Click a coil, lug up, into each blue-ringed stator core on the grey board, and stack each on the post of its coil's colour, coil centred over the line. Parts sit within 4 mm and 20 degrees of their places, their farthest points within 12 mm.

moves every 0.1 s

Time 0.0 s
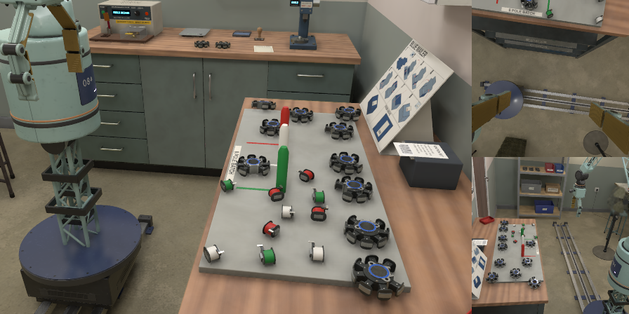C528 R404563457500600500487500401176e378382520

R500500500500500500460
R504500501500500500460
R510499502500500500460
R522498505500501500500
R534497507500501500460
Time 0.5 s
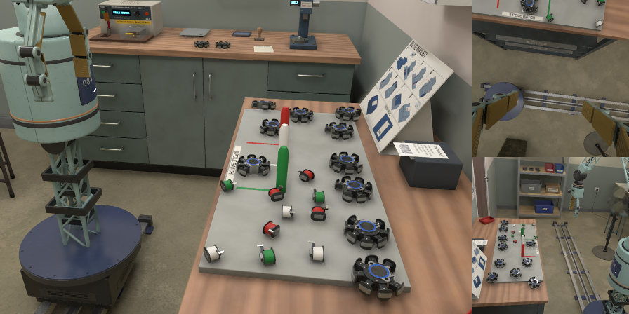C528 R411562458500600500486500401143e380382521

R547496510500501500460
R557495511500501500460
R561493513500501499460
R563492513500502499460
R563491514501502498460
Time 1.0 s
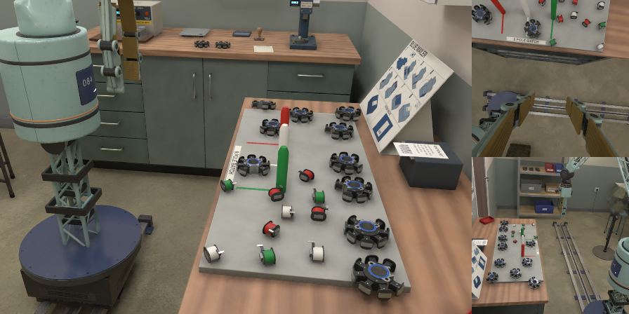C528 R442558464498600499484499401071e396384527

R565491513501502498465
R563489513
R564487513500501498500
R564487514500502498500
R563487513
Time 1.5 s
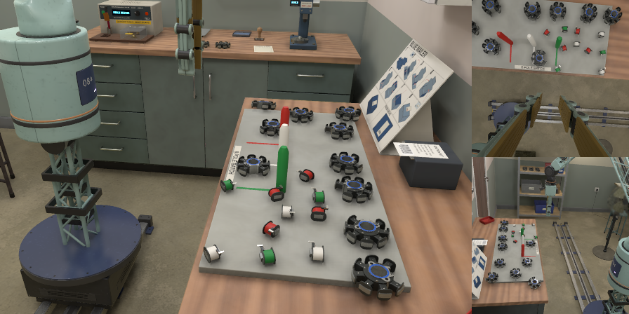C528 R476552471498600499480499402043e412389533

R563487513501501497500
R564487513501502497500
R564488513
R564489513500501498500
R563490512500502498500
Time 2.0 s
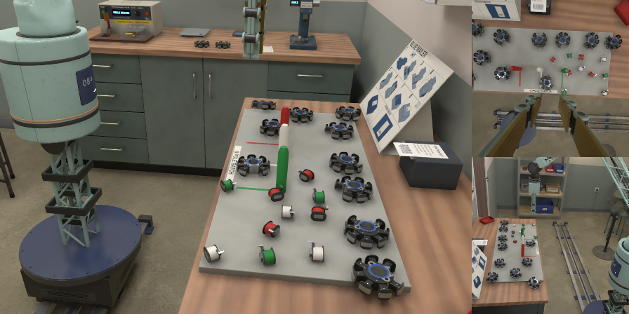C528 R509545478498600500478499403043e429396537

R564491512
R564493512500502498500
R563494513
R559496511500501497500
R551497509500501497500
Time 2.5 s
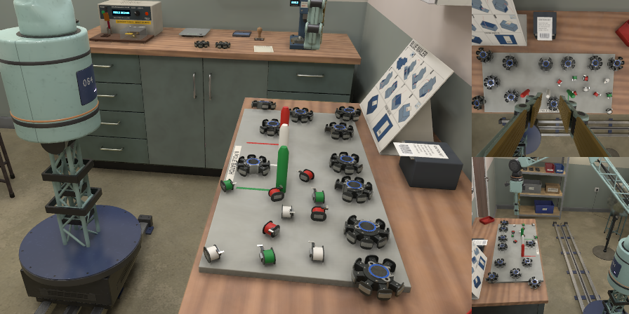C528 R542541485498600500475499403043e448410540

R537497506
R525498504500501498500
R512499502
R505500500
R500500499
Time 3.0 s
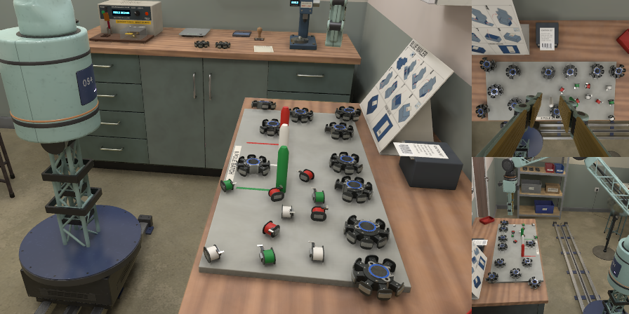C528 R551540487499600500474500404043e455417540

hold
hold
B500496500
B500487500
B500475500
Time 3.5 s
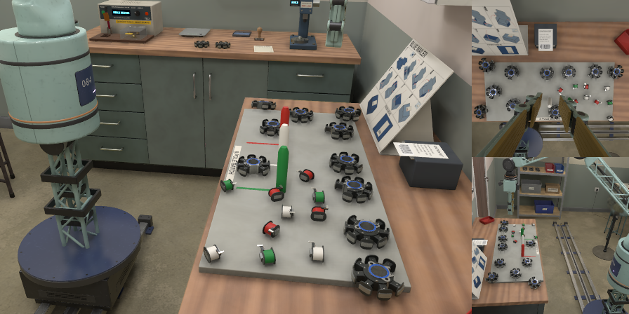C528 R551540483500600499474499404043e454416538

B500463500
B500453500
B500445500
B500440499
B500439499
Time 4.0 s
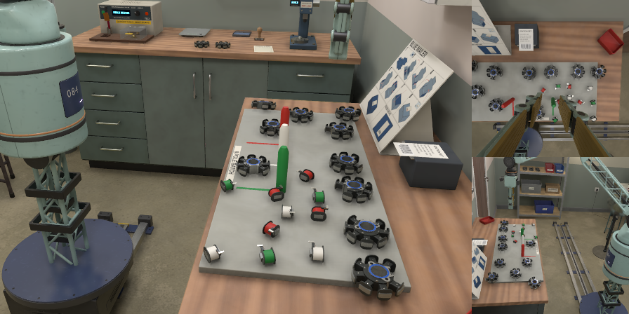C528 R547540455500600500473500404043e450416513

B500442500
B500446500
B500453500
B500463500
B500475500
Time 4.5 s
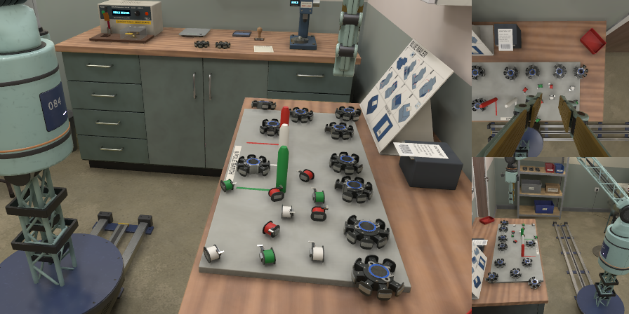C528 R544541430500600501473501404043e447416485

B500487500
hold
hold
hold
hold
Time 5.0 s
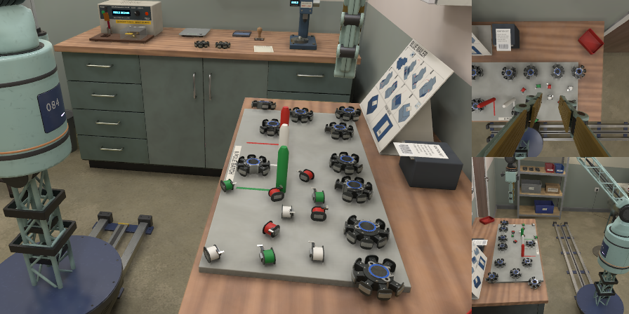C528 R544540429500600500473500404043e447416483

hold
hold
R498505499500501500500
R495511499500502500500
R490522498500503500500
R486531496500505500500
